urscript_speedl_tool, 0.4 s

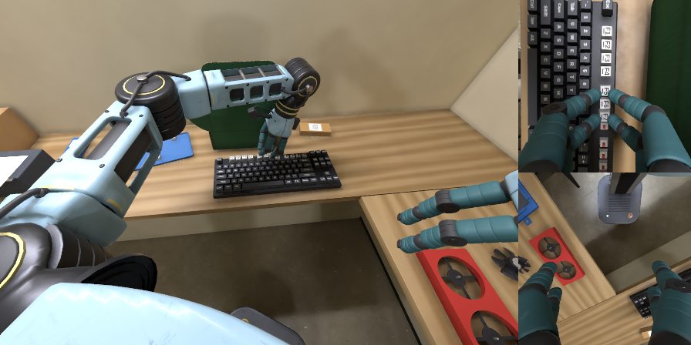R 234 219 69, 0 100 0, -91 0 42, 112, tips 19 -66 131, 19 66 131, -19 66 131, -19 -66 131. L 24 415 434, -31 95 -3, -12 0 99, 7, tips 19 11 131, 19 -12 132, -19 -12 131, -19 11 131. Base. Camera 1474, 0 77 64, 100 0 0

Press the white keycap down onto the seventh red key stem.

speedl(in_tool([0.000, 0.000, 0.000, 0.00, 0.00, 0.00]), a=5) # right
rq_move(0) # right
set_thumb([0.000, 0.000, 0.000]) # right
set_index([0.000, 0.000, 0.000]) # right
set_middle([0.000, 0.000, 0.000]) # right
set_ring([0.000, 0.000, 0.000]) # right
speedl(in_tool([-0.003, 0.000, 0.025, 0.00, 0.00, 0.00]), a=5) # left
rq_move(248) # left
set_thumb([0.000, 0.001, 0.000]) # left
set_index([0.000, -0.003, 0.001]) # left
set_middle([0.000, 0.000, 0.003]) # left
set_ring([0.000, 0.002, 0.001]) # left
set_base([0.000, 0.000, 0.000])
